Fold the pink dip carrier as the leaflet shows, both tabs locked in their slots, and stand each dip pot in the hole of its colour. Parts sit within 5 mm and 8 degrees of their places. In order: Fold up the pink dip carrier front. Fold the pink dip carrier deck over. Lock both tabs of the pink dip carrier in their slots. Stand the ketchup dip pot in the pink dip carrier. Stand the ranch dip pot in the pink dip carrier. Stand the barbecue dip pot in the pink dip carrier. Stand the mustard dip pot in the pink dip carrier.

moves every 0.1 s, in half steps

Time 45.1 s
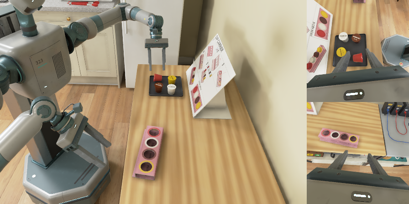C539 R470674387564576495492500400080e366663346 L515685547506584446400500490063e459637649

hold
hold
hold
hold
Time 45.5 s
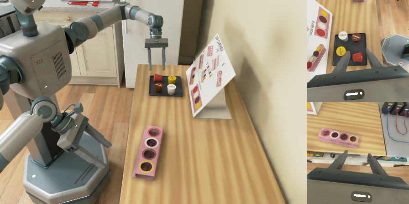C539 R470675387564576495492500400080e366663346 L515685547506584446400500490063e458637650

hold
R497498499
L496498500
hold
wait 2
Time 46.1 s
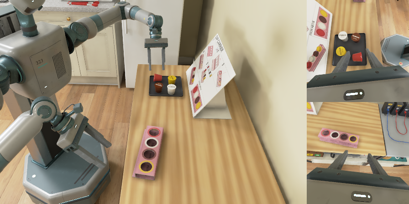C539 R470675387564576495492500400080e366663346 L515685547506584446400500490063e458637650

hold
R497496499 L498496501
R497488499e503490501 L498488501e504494499
R497474499e503476501 L498474501e504480499
R498458501e503462501 L498458501e506466498
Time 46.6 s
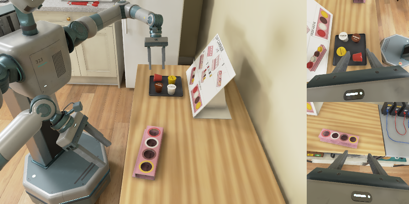C539 R470672387564576495491500400080e366662346 L515683547506584446400500490063e458635650

R498446501e504450500 L498444501e505458496
R498436501e506444500 L497436499e507456495
R497438499e506444500 L497438499e505454496
R497444499e504448500 L497444499e506454498
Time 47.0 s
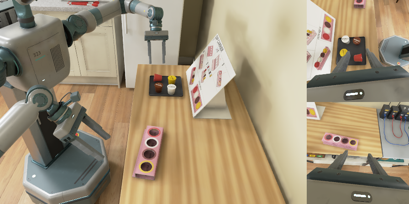C539 R470662387564576495491500400080e367653346 L515673547506584446400500490063e458627650

R496448500e503450501 L498448501e504454499
R496452501e503452501 L498450501e504454499
R496448501e503450501 L498448501e504454499
R498450501e503452501 L498448501e504454499
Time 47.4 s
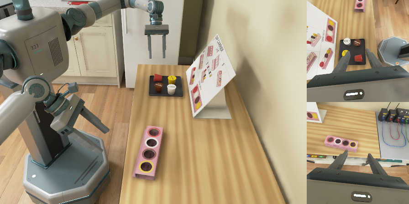C539 R470655387564576495491500400080e367644346 L515666547506584446400500490063e458619650

R497448499e503450501 L497446499e506454498
R497448499e503450501 L497448499e504454499
R497448499e503450501 L497448499e504454499
R497448499e503450501 L496448501e504454499
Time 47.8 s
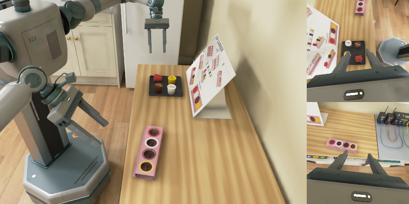C539 R470645387564576495491500400080e367636346 L515656547506584446400500490063e458610650

R498450501e503452501 L496450501e504456499
R498452501e503452501 L496450501e504458499
R498454501e503456501 L497454499e506458498
R497458499e499456503 L497458499e504456499
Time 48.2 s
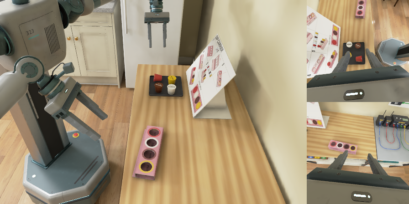C539 R470638387564576495491500400080e367628346 L515648547506584446400500490063e458602650

R497468499e496464501 L497468499e504458499
L498480501
hold
hold
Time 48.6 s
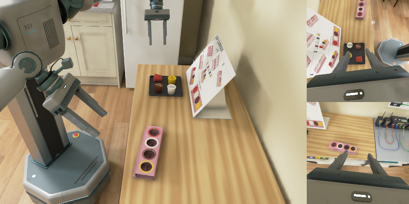C539 R470635387564576495492500400080e366623346 L515645547506584446400500490063e458597650

R498496501
hold
hold
hold
L493520503509512495500
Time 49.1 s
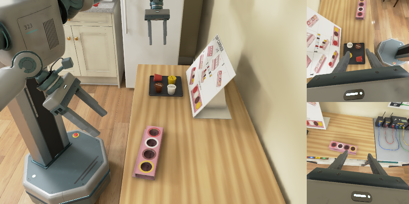C539 R470635387564576495492500400080e366623346 L515645547506584446400500490063e458597650

L488544509517522487500
L485560510523532483500
L485560512524536480500
L488556513524538480500
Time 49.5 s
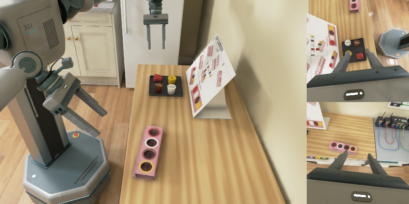C539 R470635387564576495492500400080e366623346 L513654548505589455401509506063e460600648

L488552513524538480500
L488548513524538480500
L490546512524538480500
L489542511523538481500
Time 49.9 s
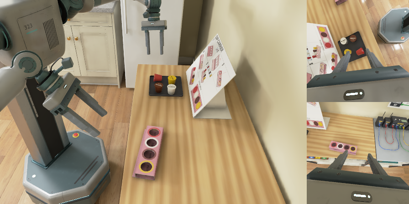C539 R470635387564576495492500400080e366623346 L512662551507594466406518529063e463605646

L492538512523538483500
L493534509523538483500
L495532508523538483500
L495530508523538481500
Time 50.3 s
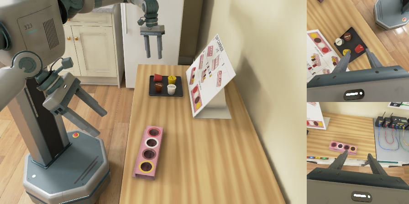C539 R470635387564576495492500400080e366623346 L511669552511597477417521552063e466609644

L495528508523540481500
L497526508523540481500
L497524503523540483500
L499524503523540483500
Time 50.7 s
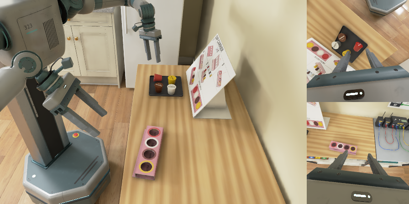C539 R470635387564576495492500400080e366623346 L510674553517598486434521572063e468613642

L500524500523540483500
L500524500521540483500
L499526498521538481500
L501526497521538481500
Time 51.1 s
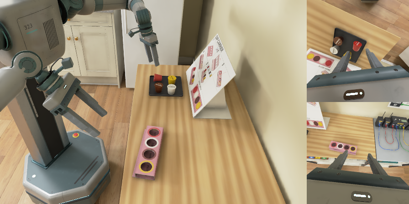C539 R470635387564576495492500400080e366623346 L511678553525597494454517587063e471618639

L502528495523540481500
L501528491523540481500
L502532489523540481500
L502534489523538481500
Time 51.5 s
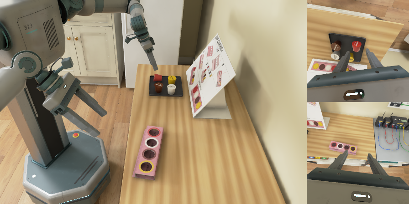C539 R470635387564576495492500400080e366623346 L511683552534594500477509597063e473623636

L501534487521536483500
L501524491515526488500
hold
hold
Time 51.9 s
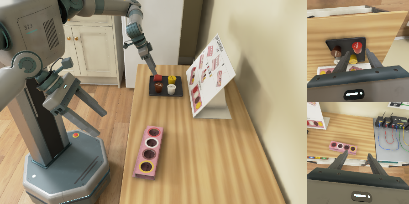C539 R470635387564576495492500400080e366623346 L512688550541591502493501600063e474628633

hold
hold
L497528499
L497554499502500499500
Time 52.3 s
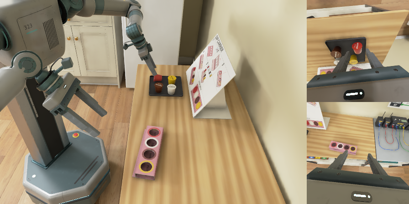C539 R470635387564576495492500400080e366623346 L512690550542591502494500600063e473628633

L497566499
L498558501500500500496
L498542501
L496526501499500498496
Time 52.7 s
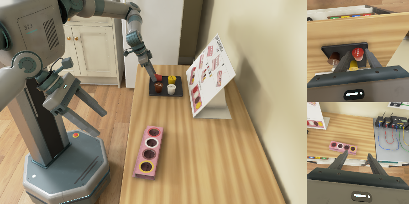C539 R470635387564576495492500400080e366623346 L512700550542591503494500600055e472633632

L498512501
L498504501500500500496
hold
L498498501500500500496
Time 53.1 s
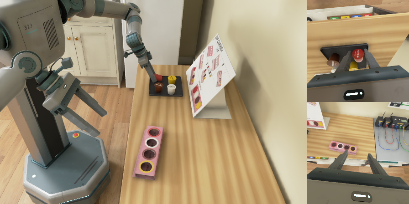C539 R470635387564576495492500400080e366623346 L512701550542591503494500600047e472633632

hold
L498498501500500500496
hold
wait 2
L497498499500500500496
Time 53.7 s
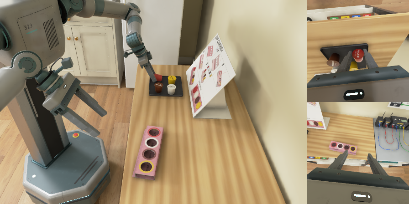C539 R470635387564576495492500400080e366623346 L512701550542591503494500600046e472633632

L497476497498498501500
L497436493495496504500
L496402489491490510500
L494386485486484518500
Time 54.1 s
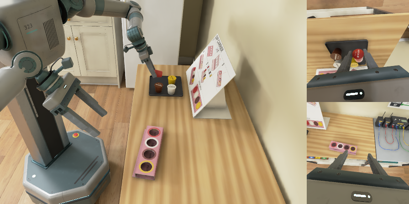C539 R470635387564576495492500400080e366623346 L512691549539592501491503600045e473630632

L491392471480478527500
L490404452477476530500
L491426426475474531500
L494450406475474531500
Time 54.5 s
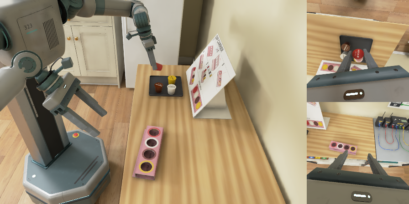C539 R470635387564576495491500400080e366623346 L511676540523597493476513596045e479627628

L495472391474474532500
L494486384474474532500
L494492383475474531500
L495496380475474531500
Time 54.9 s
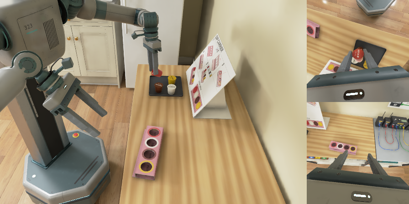C539 R470635387564576495491500400080e366623346 L510674521507598481458520589045e487634614

L495496380475474531500
L495496380474474532500
L497494379474474532500
L497494379475474529500
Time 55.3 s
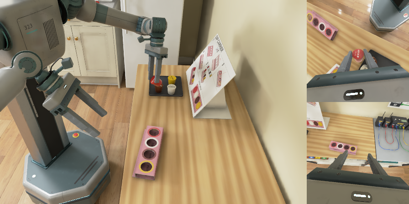C539 R470635387564576495491500400080e366623346 L510673501493594467442523578045e492641600

L497494381475474529500e509548417
L497494381475472529500
L497494381475472531500
L499494380475472531500
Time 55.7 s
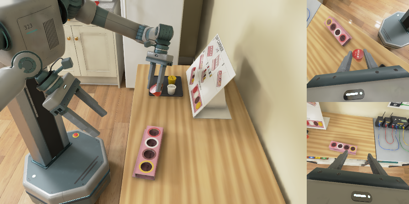C539 R470635387564576495491500400080e366623346 L510673481483586453427521565045e494648587

L499494380474474532500
L499492380474474532500
L500494382473472530500
L500498382475472529500
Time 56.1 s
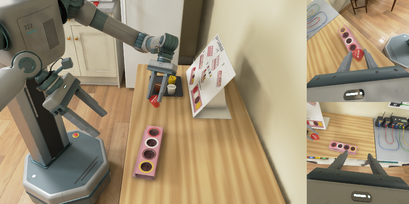C539 R470635387564576495491500400080e366623346 L511672461476575438415515550045e493655574

L501508386475472531500
L503522390475472531500
L504546404477474528500e454566442
L504572426480476525500
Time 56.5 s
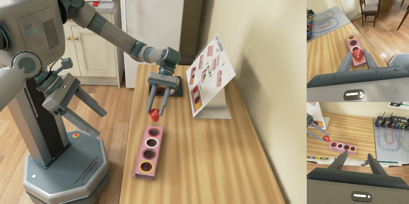C539 R470635387564576495491500400080e366623346 L511677443475561425406504535045e489663563

L501576452483482517500
L500552477
hold
L498506501498498501500
